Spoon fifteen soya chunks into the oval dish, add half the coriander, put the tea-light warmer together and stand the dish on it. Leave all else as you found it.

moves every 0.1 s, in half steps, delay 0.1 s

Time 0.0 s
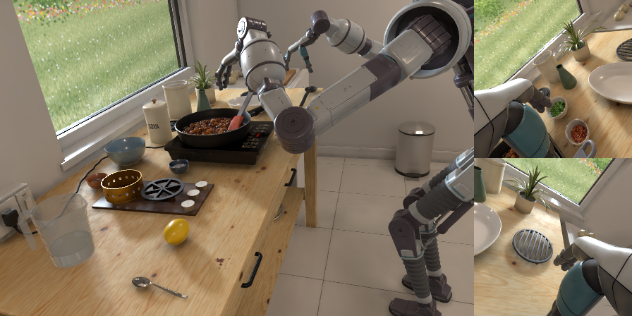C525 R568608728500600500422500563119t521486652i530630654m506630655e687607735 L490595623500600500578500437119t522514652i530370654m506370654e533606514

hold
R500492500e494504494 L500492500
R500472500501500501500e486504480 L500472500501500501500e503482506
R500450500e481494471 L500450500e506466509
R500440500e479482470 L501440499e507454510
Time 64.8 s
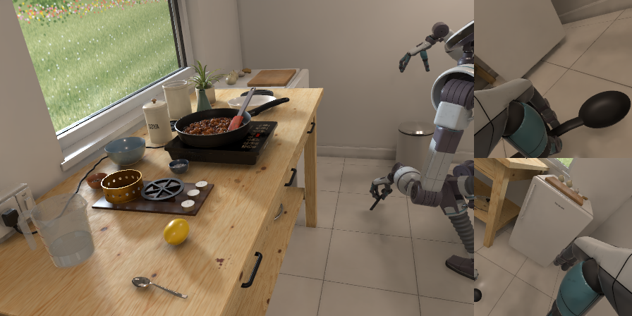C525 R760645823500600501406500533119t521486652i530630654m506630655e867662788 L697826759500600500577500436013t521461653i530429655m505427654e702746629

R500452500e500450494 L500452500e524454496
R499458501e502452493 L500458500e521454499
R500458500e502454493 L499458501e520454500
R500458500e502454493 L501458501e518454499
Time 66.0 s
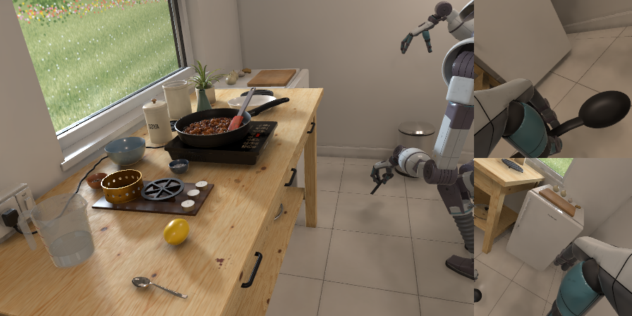C525 R760617823500600501406499533119t521486652i530630654m506630655e867633785 L696799759499600501577501436013t521461653i530429655m505427654e713717629

R500456500e499456496 L500458500e514458500
R500458500e499458496 L500458500e513458499
R500458500e497456497 L500456500e513458499
R499456501e499456499 L501454501e513458499
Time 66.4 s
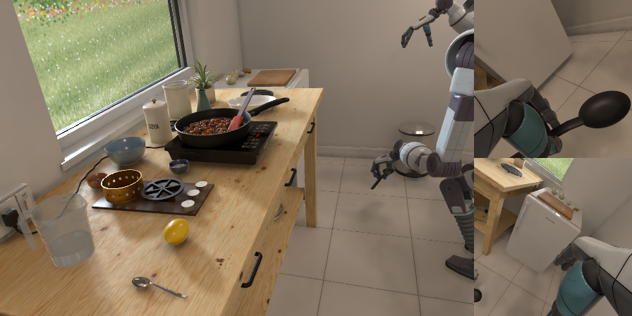C525 R759608823500600501406500533119t521486652i530630654m506630655e866624784 L696790759499600501577501436013t521461653i530429655m505427654e715708629

R500458500e500458497 L500458500e513460499
R500460500e500460497 L500460500e511460500
R500456500e499458499 L499456501e511460500
R500456500e499458499 L500456500e511460500
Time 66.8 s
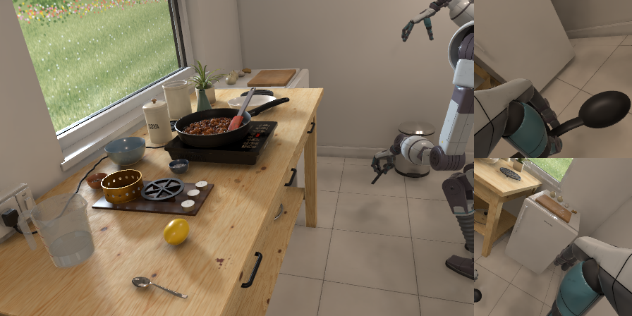C525 R759599824500600501406499533119t521486652i530630654m506630655e866615784 L696781759499600501577501436013t521461653i530429655m505427654e718700629

R500458500e499458499 L500460500e511460500
R500458500e499458499 L500458500e511460500
R499458501e499458499 L499456501e511460500
R500458500e499458499 L500456500e511460500
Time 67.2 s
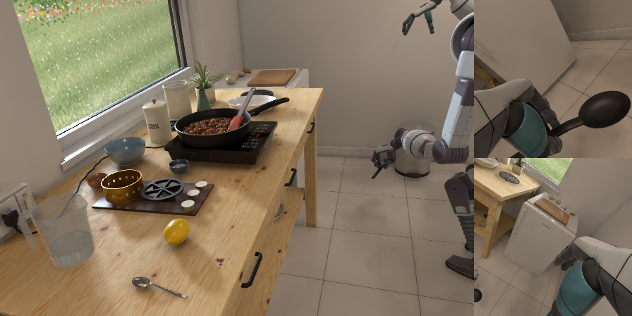C525 R759590824500600501406499533119t521486652i530630654m506630655e866606783 L696772760499600501577501436013t521461653i530429655m505427654e720692629

R500456500e497458497 L501458499e513460499
R500454500e497458497 L500456500e513458499
R500456500e499456499 L499456501e513458502
R500458500e500456497 L500458503e511458503
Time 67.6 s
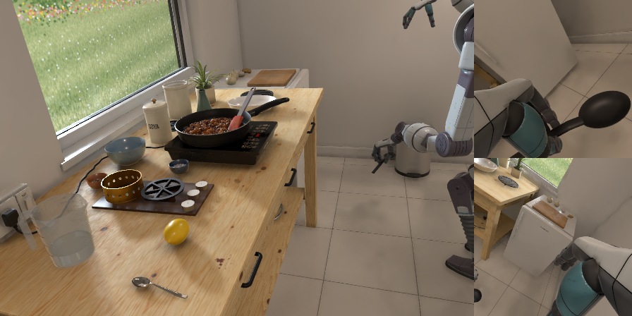C525 R759581824500600501406499533119t521486652i530630654m506630655e865597783 L696763760499600501577501436013t521461653i530429655m505427654e723683629

R500458500e500456497 L501458501e513458502
R500456500e499456496 L499454501e513456502
R500456500e499454496 L500454500e514454500
R500456500e500454494 L500456500e514454500
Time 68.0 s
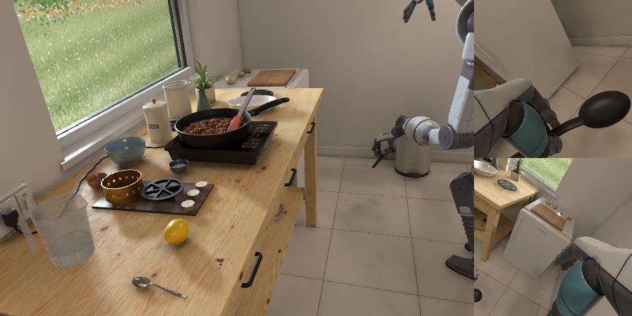C525 R759572824500600501406499533119t521486652i530630654m506630655e865588782 L696754760499600501577501436013t521461653i530429655m505427654e725674629

R500458500e502454493 L500458500e516454502
R500458500e502454493 L501460499e517452503
R500462500e503454492 L501462499e517450503
R500470500e504458487 L501468499e515450504
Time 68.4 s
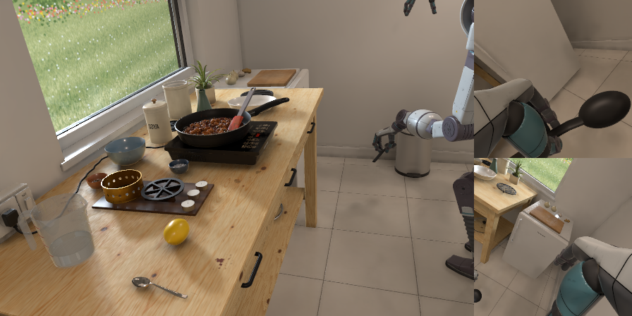C525 R759563824500600501406499533119t521486652i530630654m506630655e865578781 L696745760499600501577501436013t521461653i530429655m505427654e729664630

R500478500e504464487 L501478496e515456504
R500486500e503476492 L503486497499500499500e518470505
Re500488494 L504492496e518486502
R500500500499500499500 L504498496e516496499
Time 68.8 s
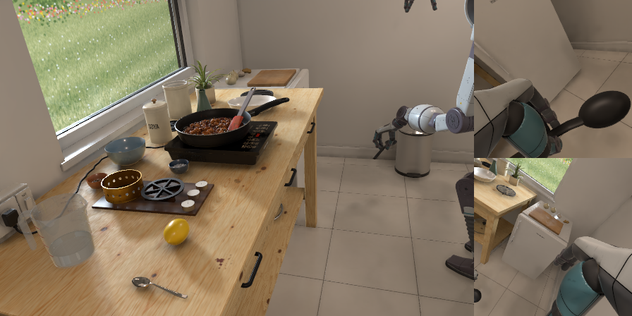C525 R759561824500600501406500533119t521486652i530630654m506630655e866573779 L697743758500600500577500436013t521461653i530429655m505427654e732657630

R500496500 L499496499e508500500
hold
hold
R500496500 L500496503
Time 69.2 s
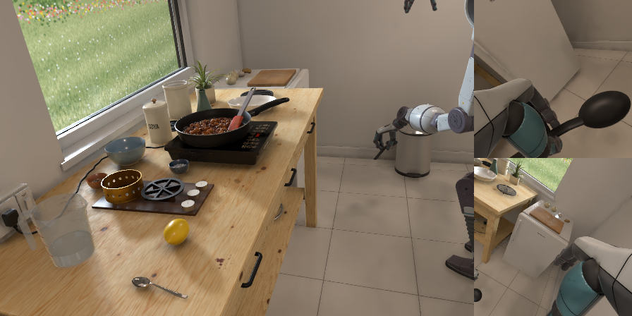C525 R759561824500600500406500533119t521486652i530630654m506630655e866573779 L697743758500600500577500436013t521461653i530429655m505427654e733657630

L499494501
L493474501500502500500e465502487
L486448500500506500500e427500476
L476420498500508500500e393496467
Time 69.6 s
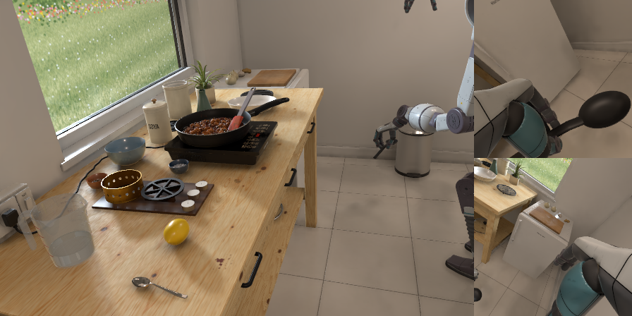C525 R760561824500600500406500533119t521486652i530630654m506630655e866573779 L696738758499600500576500435013t521461653i530429655m505427654e727658628

L472402497501510499500e370486470
L472394494499512499500e362478475
L470390495499512499500e389478483
L473390495497512497500e424482488
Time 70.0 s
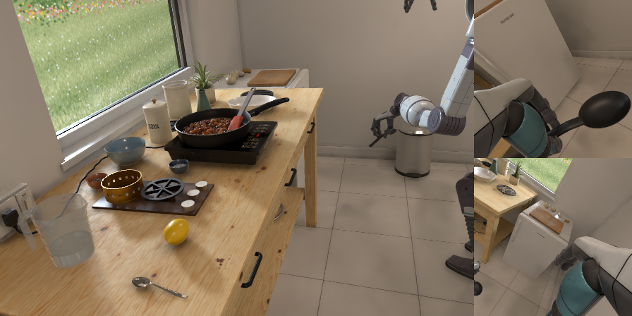C525 R759561824500600500406500533119t521486652i530630654m506630655e866573779 L690717757499600501571501429013t521461653i530429655m505427654e702654622

L473390495499512496500e444484491
L470386498500512497500e448482495
L470390495499512499500e449482499
L469390497499512499500e449480505
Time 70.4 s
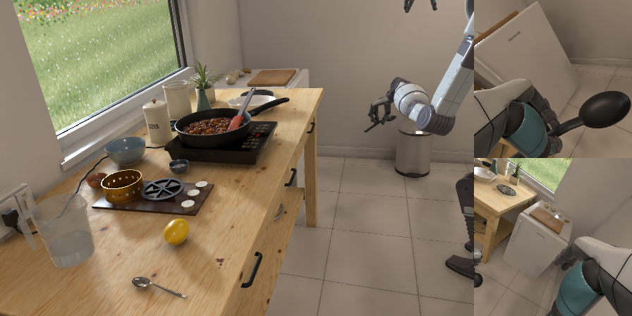C525 R759561824500600500406500533119t521486652i530630654m506630655e866573779 L685694756500600501564501423013t521461653i530429655m505427654e691651620

L469388497499512499500t503484495i499513495m501504499e449478508
L469388497499510499500e447476512
L472388497500510500500
L469390497500512500500
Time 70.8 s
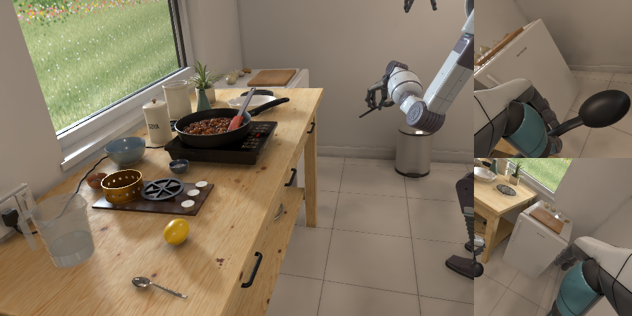C525 R759561824500600500406500533119t521486652i530630654m506630655e866573779 L679672755500600501558501419013t521461653i529429655m506427655e681646622

L468390495499512499500
L463392494499510499500
L460394494499510499500
L455396494499510499500e429452522
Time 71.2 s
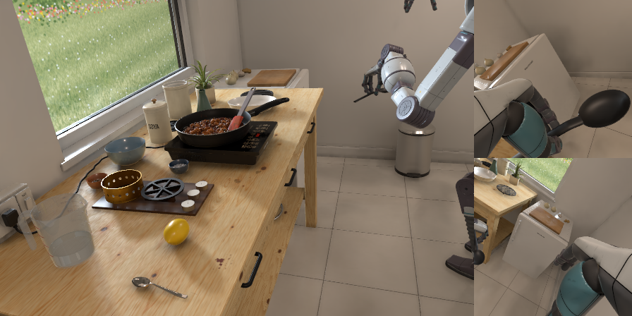C525 R759561824500600500406500533119t521486652i530630654m506630655e866573779 L672650754500600501551500414013t521461653i529429655m506427655e672641625

L451396492499508501500e422446520
L445400492500508500500e433450517
L444404491499508499500e447456518
L438404491499506499500e450454518
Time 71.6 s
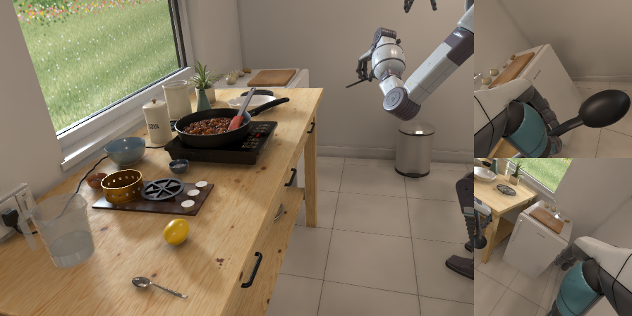C525 R759561824500600500406500533119t521486652i530630654m506630655e866573779 L661629752500600500546500411013t521461653i529429655m506427655e658631629

L437406489499506499500
L432412488
L429412488500504500500
L428412486500506500500
